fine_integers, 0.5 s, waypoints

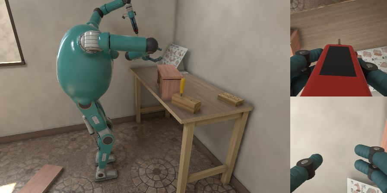R 513 -32 1065, 100 -7 2, 2 -2 -100, 43, tips 0 -31 146, 12 30 147, -12 30 147. L 422 352 1230, 31 3 -95, 21 97 10, 35, tips 0 26 144, 12 -26 146, -12 -26 146. Base. Camera -15 -1323 1325, 28 87 -41, 95 -30 1
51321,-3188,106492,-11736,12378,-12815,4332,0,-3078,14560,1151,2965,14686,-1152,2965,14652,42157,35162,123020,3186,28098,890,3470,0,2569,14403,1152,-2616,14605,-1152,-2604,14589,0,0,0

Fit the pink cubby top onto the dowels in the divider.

51206,-3211,106431,-11717,12350,-12806,4345,0,-3106,14565,1152,2996,14692,-1151,2945,14576,42147,35158,123148,3257,28097,891,1966,0,-1900,11709,1152,1218,12878,-1152,1226,12870,1259,-762,-681
